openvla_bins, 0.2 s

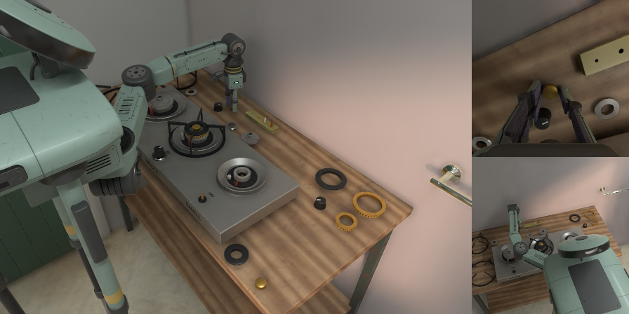R -11 -206 1495, -1 76 65, 27 63 -73, 34. Base. Camera 840, 1 -76 -65

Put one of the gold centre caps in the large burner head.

128 128 128 128 128 128 29 128 128 128
